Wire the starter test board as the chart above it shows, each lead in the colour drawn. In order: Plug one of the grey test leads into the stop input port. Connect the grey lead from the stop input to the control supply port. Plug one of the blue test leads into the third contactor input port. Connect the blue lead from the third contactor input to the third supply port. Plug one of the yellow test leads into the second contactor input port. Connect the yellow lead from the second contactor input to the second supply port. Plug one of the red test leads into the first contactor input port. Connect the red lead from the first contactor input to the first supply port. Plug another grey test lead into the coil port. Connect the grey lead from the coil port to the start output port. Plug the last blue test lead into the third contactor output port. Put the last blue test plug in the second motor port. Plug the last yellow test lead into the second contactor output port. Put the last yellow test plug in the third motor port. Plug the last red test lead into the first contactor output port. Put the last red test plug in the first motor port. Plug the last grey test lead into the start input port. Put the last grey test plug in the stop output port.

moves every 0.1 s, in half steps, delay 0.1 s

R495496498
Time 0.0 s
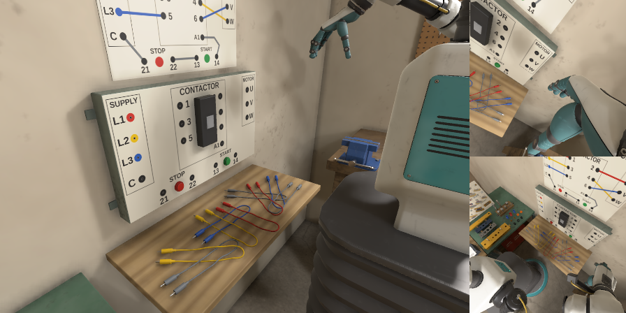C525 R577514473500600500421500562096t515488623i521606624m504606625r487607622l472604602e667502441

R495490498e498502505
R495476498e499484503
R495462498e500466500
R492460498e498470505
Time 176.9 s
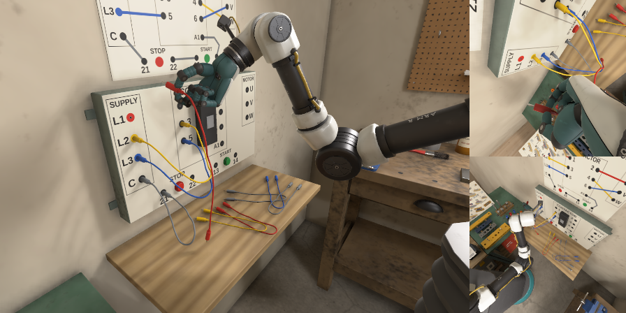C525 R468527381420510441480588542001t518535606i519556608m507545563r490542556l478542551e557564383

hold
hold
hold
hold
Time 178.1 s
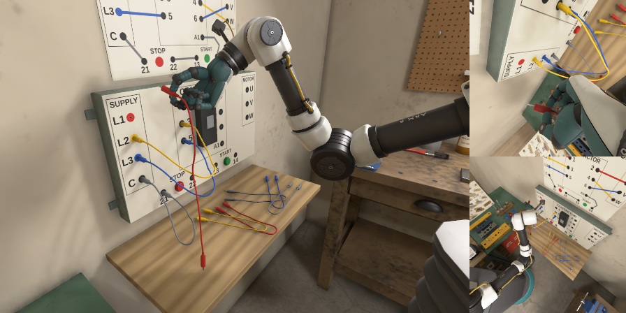C525 R465529383420511441481589542001t517535606i519556608m507545563r490543556l478542551e557564383

hold
hold
R502518496499502498500
R504538495498502497500
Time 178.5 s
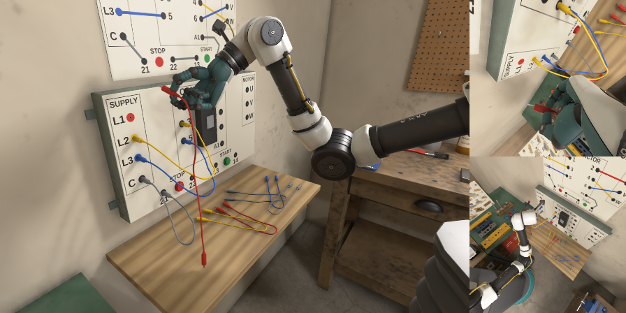C525 R465529383420511441481589542001t517535606i519556608m507545563r490543556l478542551e557564383

R504554495497504495500
R506554499496504493500
R506556503494506494500
R506546515494506494500
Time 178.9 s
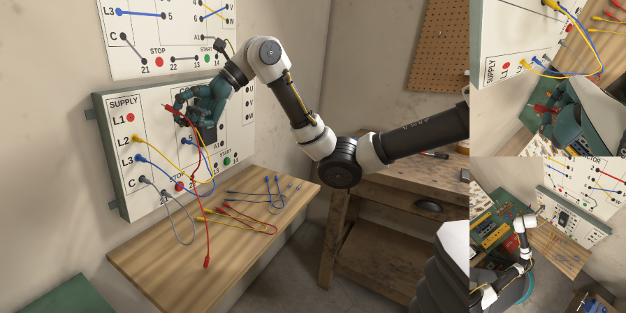C525 R465540383419513443486591540001t517535606i519556608m507545563r490543556l478542551e561569382

R515530547492510491500
R523510581490512487500
R530500602489514485500
R530494605488512486500
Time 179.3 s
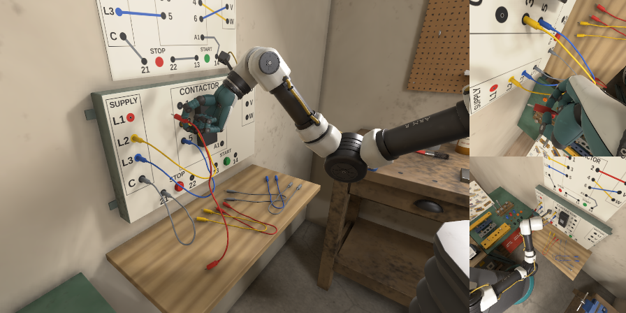C525 R468546395416515448495593535001t517535606i519556608m507545563r490543556l478542551e568570390

R528494599487514485500
R525496589486516483500
R520498564484520479500
R510498542484520479500
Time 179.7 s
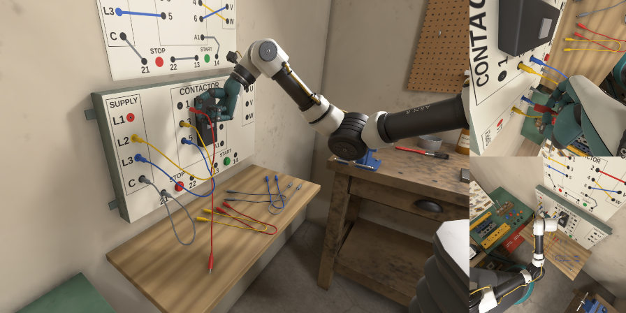C525 R473547415413520455509596526001t517535606i519556608m507545563r490543556l478542551e574560402

R488498532489514485500
R468498529
R473498518
R490496506
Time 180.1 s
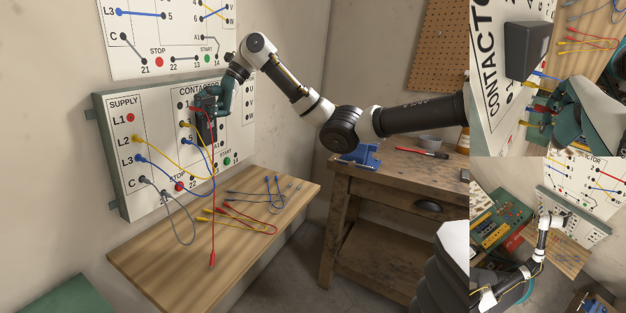C525 R470547423412524460518597518001t517535606i519556608m507545563r490543556l478542551e567555400

hold
hold
hold
hold
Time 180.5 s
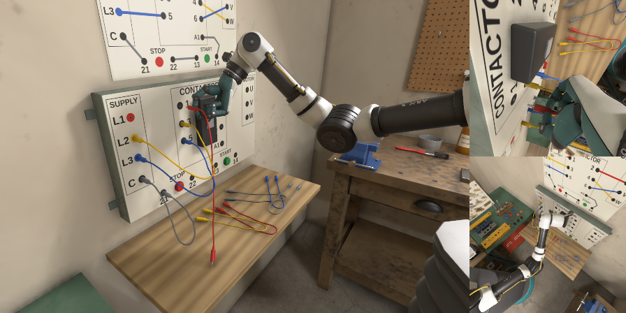C525 R469547423411524460518597518001t517535606i519556608m507545563r490543556l478542551e565554400

hold
R502496496
R504496495
hold
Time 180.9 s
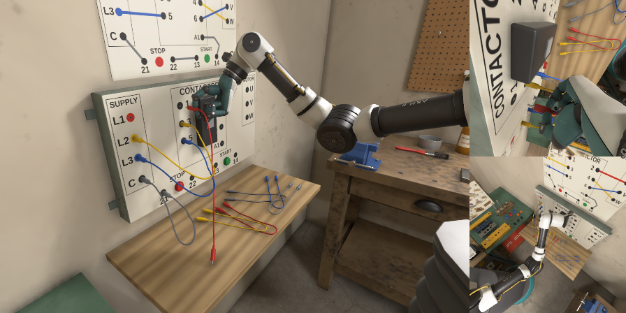C525 R469547423411524460518597518001t517535606i519556608m507545563r490543556l478542551e565554400

hold
hold
hold
hold
R491496508499500498500
